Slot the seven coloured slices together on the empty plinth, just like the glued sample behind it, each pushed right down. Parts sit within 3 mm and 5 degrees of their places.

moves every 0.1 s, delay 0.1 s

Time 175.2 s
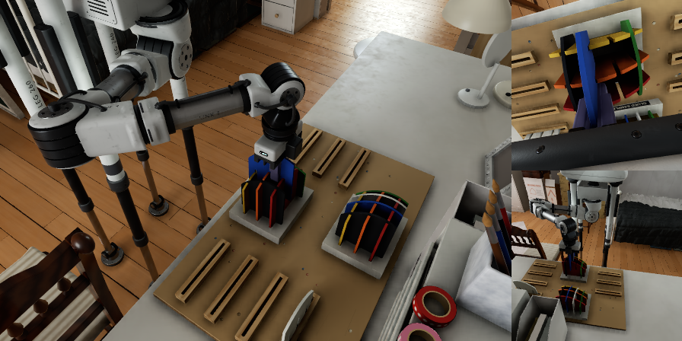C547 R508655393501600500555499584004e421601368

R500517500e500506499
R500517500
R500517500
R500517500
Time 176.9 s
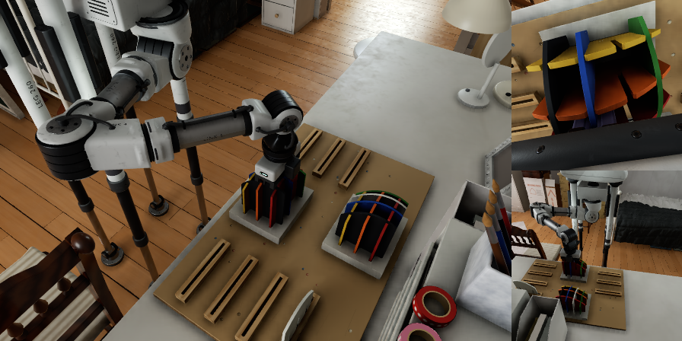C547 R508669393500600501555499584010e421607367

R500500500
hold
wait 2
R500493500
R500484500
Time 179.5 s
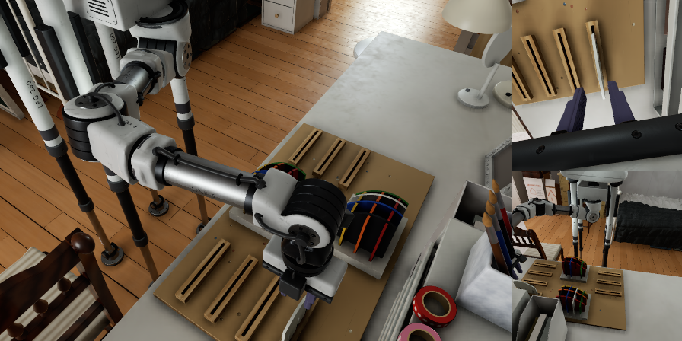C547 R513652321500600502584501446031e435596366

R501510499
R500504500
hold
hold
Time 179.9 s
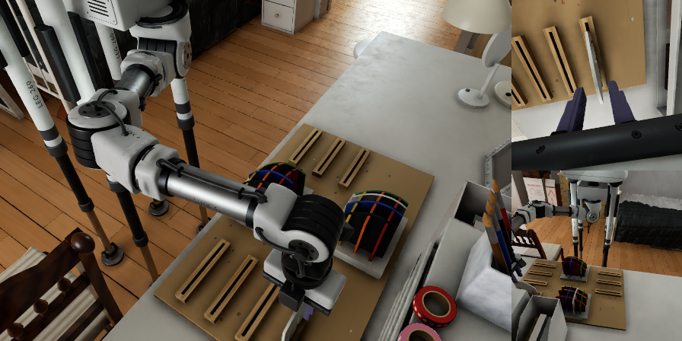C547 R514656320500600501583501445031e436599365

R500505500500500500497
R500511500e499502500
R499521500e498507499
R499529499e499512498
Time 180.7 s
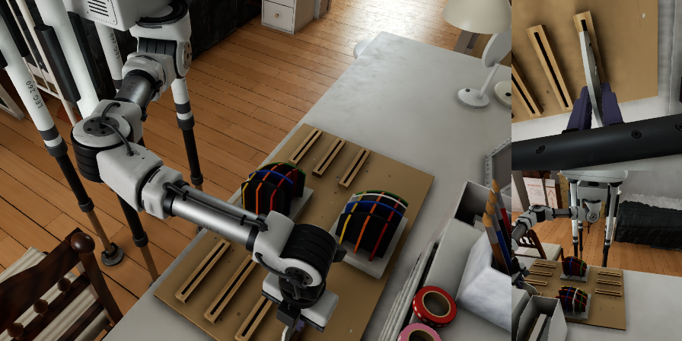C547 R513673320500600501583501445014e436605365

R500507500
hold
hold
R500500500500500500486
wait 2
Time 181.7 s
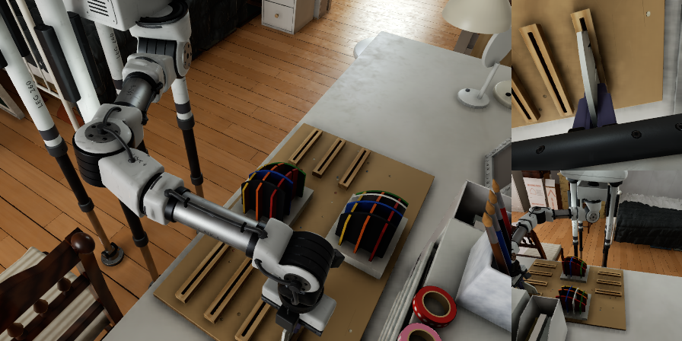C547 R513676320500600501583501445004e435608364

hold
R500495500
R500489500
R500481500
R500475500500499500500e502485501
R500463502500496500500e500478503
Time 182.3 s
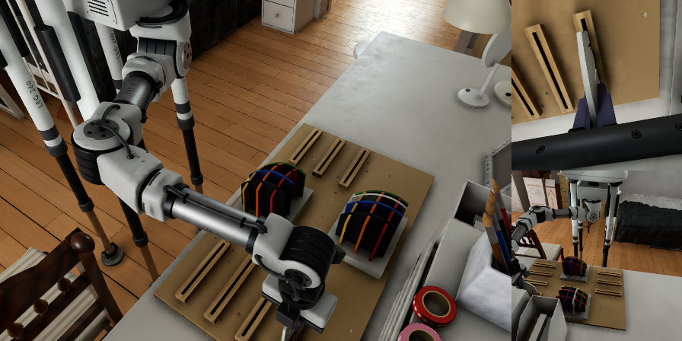C547 R513671320500600501583501445004e435606364

R500453505500491500500e501476503
R500447509500484500500e498475505
R500447514500478500500e498476505
R500450521500474500500e495478506
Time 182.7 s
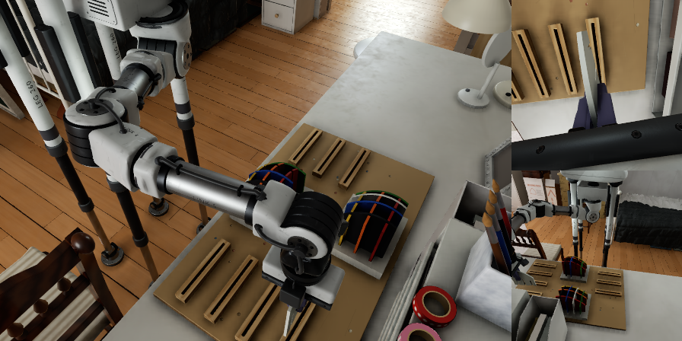C547 R513653322500600501590500456004e435597366

R500455529501472500500e492480507
R500463537501471500500e489482507
R500470544500471500500
R500480550500472501500
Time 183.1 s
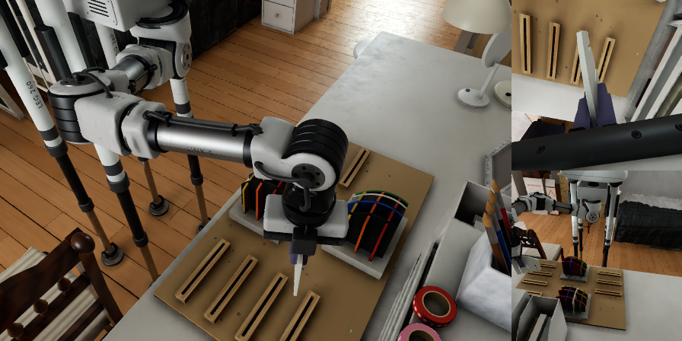C547 R513634333500600501600500494004e432588369

R500489553500472501500e487496504
R500496554501472500500e488499503
R500500555501472500500e490501502
R500502555501472500500e494504500
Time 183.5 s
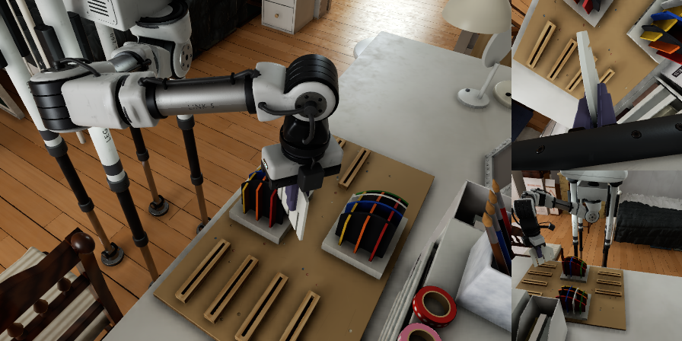C547 R513628355500600500594500535004e426585371

R501502555501472500500e498504499
R501501556501473500500e501502499
R501501556500474500500e505502498
R501502554500480500500e508500498
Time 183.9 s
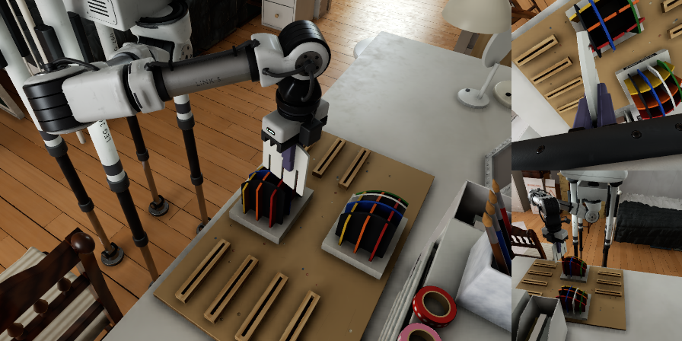C547 R512628378500600500572500569004e424586371

R501503549501487500500e510499498
R501506534501493500500
R501509518
R500507507
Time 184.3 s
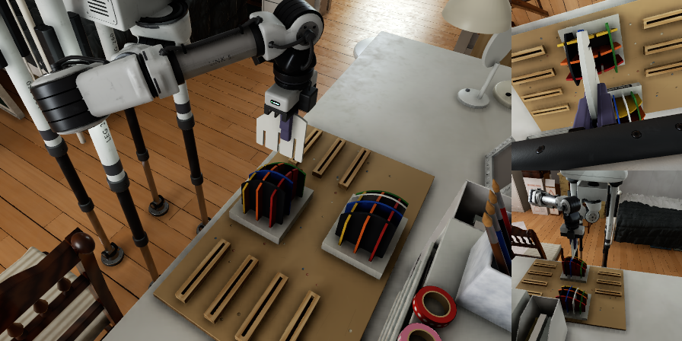C547 R512629397500600500555500583004e428586370

hold
hold
hold
R501503500
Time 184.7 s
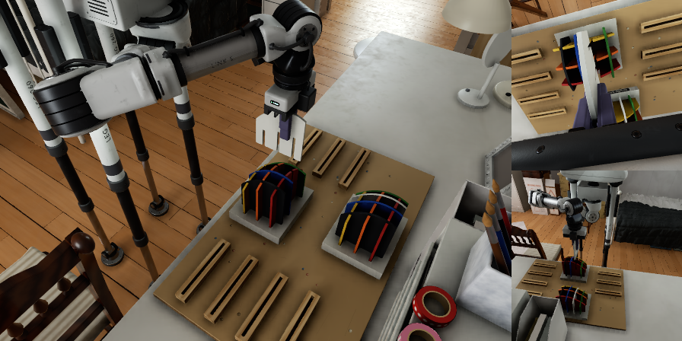C547 R512631399500600500555500584004e428587370

R501506500
R501512500
R500517499e498507498
R500518499e498507498
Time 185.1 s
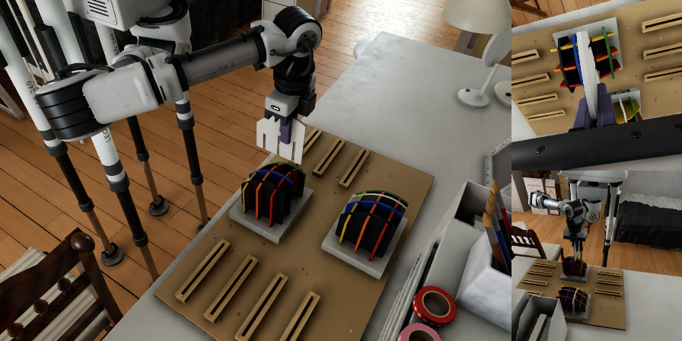C547 R513634399500600501555500584004e429588369

R500517499e498507498
R500516500e499507498
R500515500e499507498
R500514500501500500500e498507498
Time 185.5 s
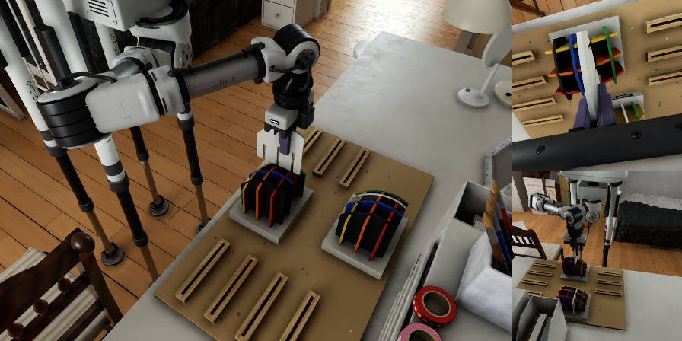C547 R512641399500600500555500584004e428591368

R500514500
R500516500
R500516500
R500516500
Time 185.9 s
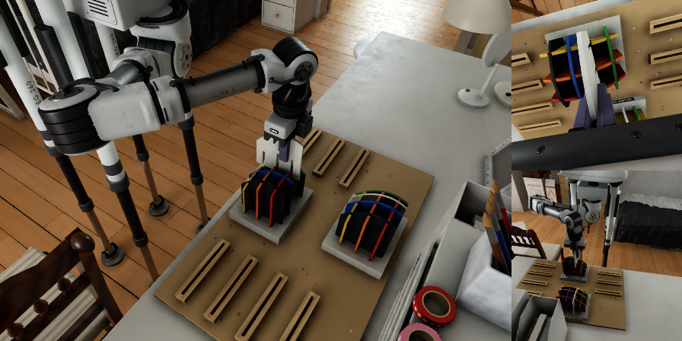C547 R512647399500600501555499584004e428594368

R500515500
R500513500
R500511500
R500507500e500500500
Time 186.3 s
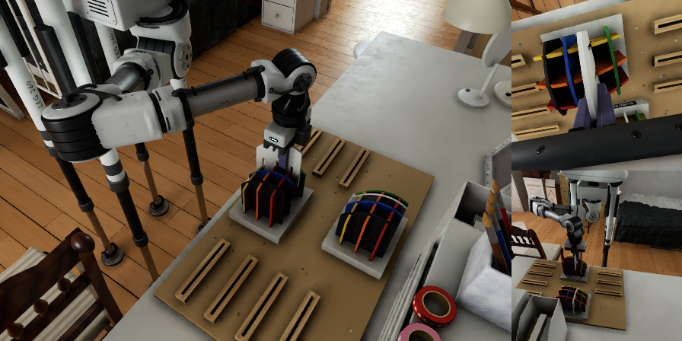C547 R512652399500600501555499584004e428597367

hold
R500502500
hold
hold
R501504500
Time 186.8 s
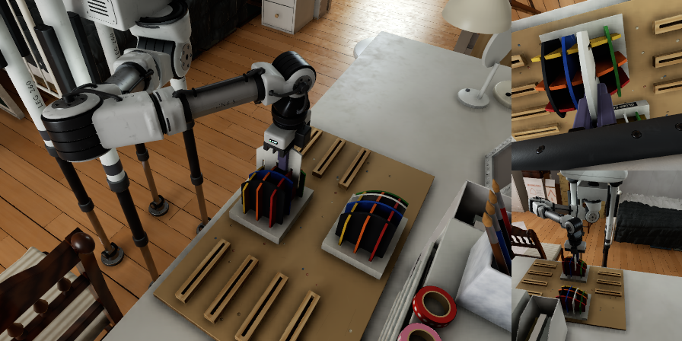C547 R512653399500600501555499584004e428597367

R501507500
R500511500
R500514500
R500515500
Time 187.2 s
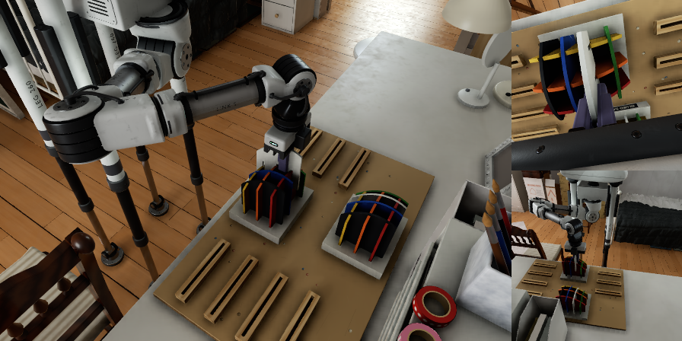C547 R512655399500600501555499584004e428598367

R500516500
R500516500
R500516500e500505499
R500516500e500505499
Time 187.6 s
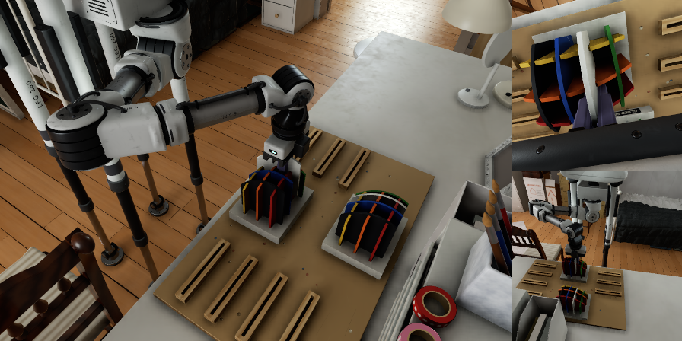C547 R513660399500600501555499584004e428601366

R500516500e501506499
R500517500e502507499
R500516500
R500515500
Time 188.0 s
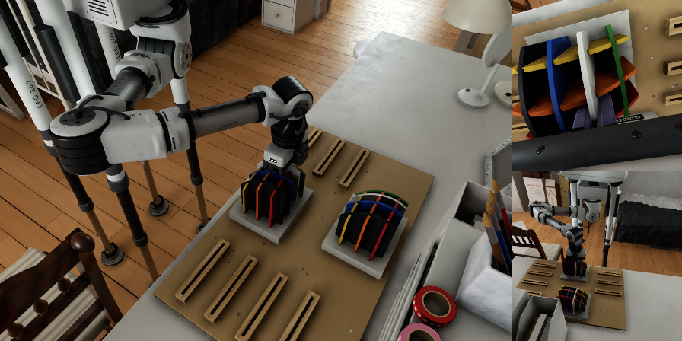C547 R513666399500600501555499584004e429603366

R500514500
R500511500
R500511500
hold
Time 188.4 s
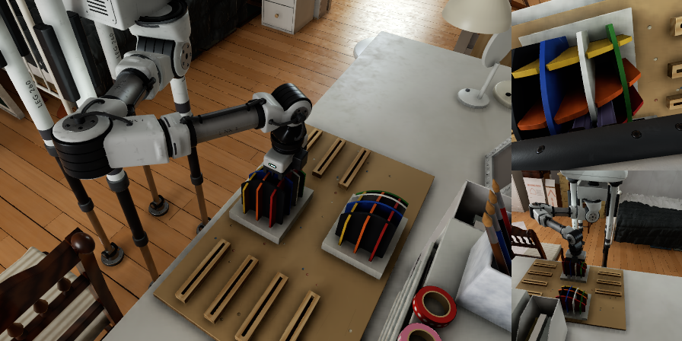C547 R513669399500600501555499584004e429605365

hold
R500507500
R500503500500500501511
R500502500
hold
R500500500500500500500
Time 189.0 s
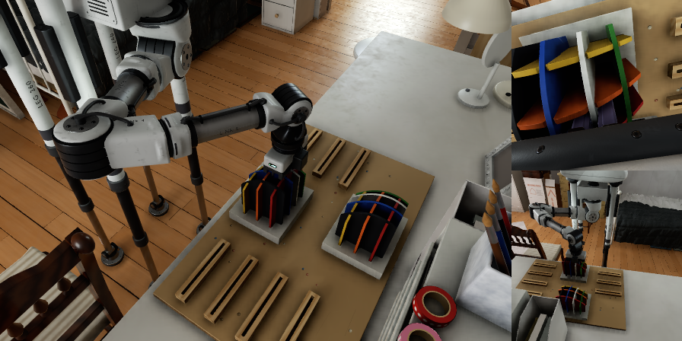C547 R513670399500600501555499584013e429605365

R500499500
hold
hold
R500494500
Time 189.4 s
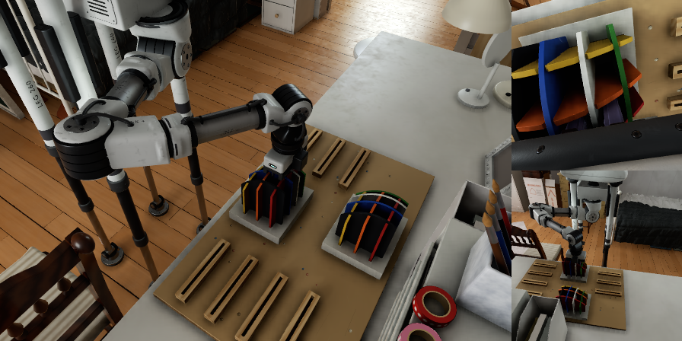C547 R513670399500600501555499584015e429605365

R500487500
R500476500e498486502
R500466500e498482503
R500459501e499479504
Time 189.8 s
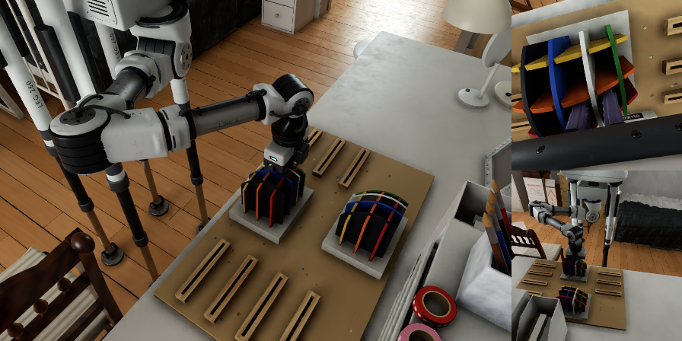C547 R513662399500600501555499584015e429602366

R500457501e499480504
R500456500e500479505
R500456500500500500540e500480505
R500458501500500500540e501481505
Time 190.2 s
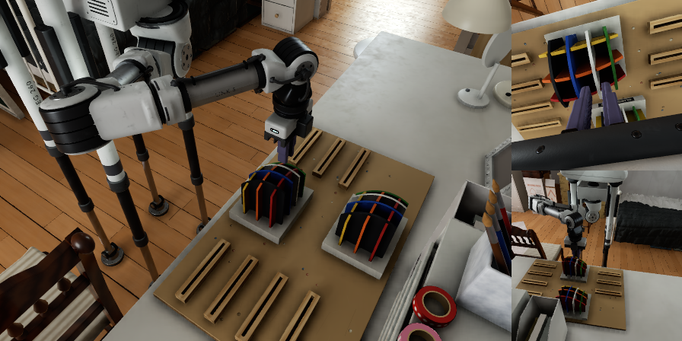C547 R513644399500600501555499584015e428593368

R500462501500500500540e502483505
R500471501501500500540e502487504
R500482500501500500540
R500492500500500500535
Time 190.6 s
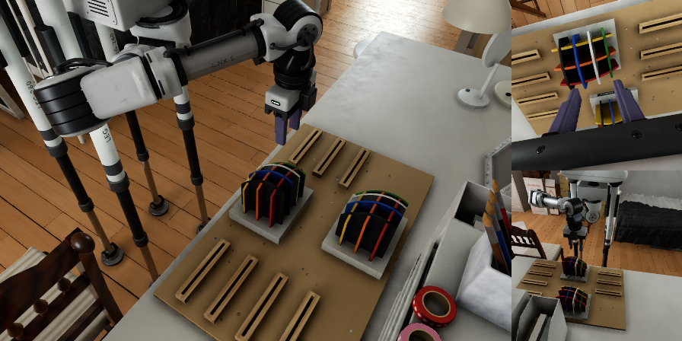C547 R513629399500600501555499584053e429586370

hold
hold
hold
hold
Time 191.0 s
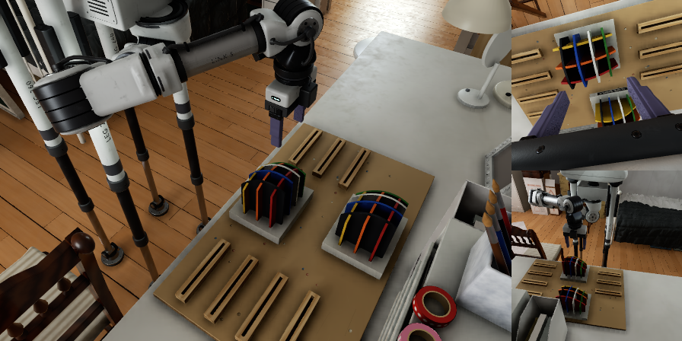C547 R513628399500600501555499584080e429585370

hold
hold
hold
hold
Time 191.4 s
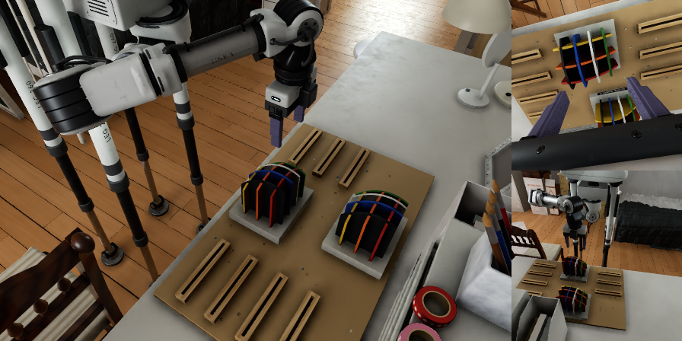C547 R513628399500600501555499584080e429585370

hold
hold
hold
hold
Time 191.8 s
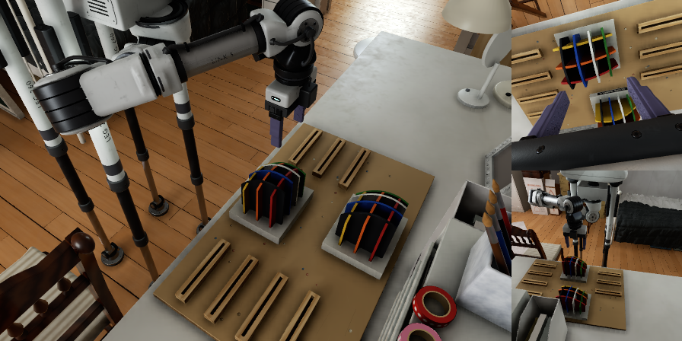C547 R513628399500600501555499584080e429585370

done
